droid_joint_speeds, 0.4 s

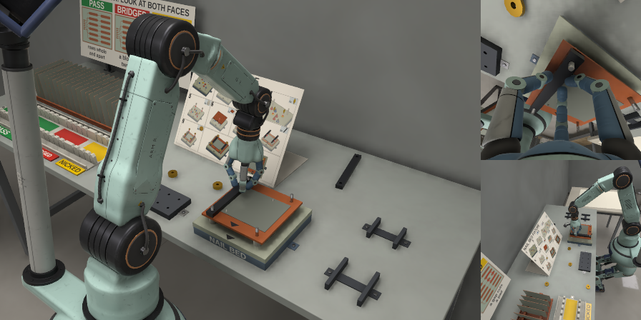R joints 0 12 114 3 53 86, 369 12 87, -15 4 -99, 3 -100 -5, 19, tips 0 -23 147, 11 10 144, -11 9 143. Torso joints 179. Base. Camera -422 -606 853, 65 51 -56, 60 -80 -4

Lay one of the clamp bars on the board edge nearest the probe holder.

[0.00, 0.00, 0.00, 0.00, 0.00, 0.00, 0.76, 0.000, -0.053, 0.015, 0.036, 0.042, 0.015, -0.021, 0.022, 0.007, 0.000, 0.000, 0.000, 0.000]
